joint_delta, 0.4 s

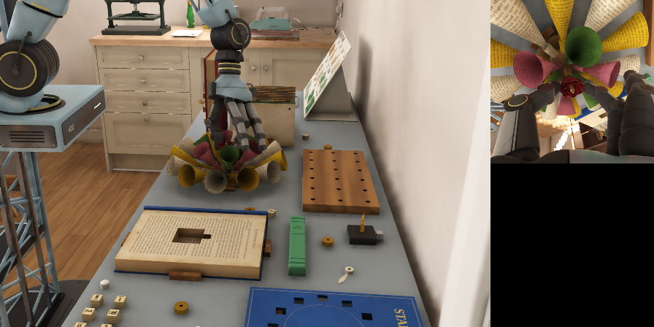R joints -7 25 6 125 -32 40 84, 556 26 921, -2 -32 -95, 72 -66 20, 40, tips 0 -33 176, 30 100 175, 0 30 178, -30 99 175. Torso joints 487. Base. Camera 662 -1222 1379, -4 92 -38, 100 5 0

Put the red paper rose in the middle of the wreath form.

R498503498501498495504485t500508498i500500500m500489497r500500500 B500500500
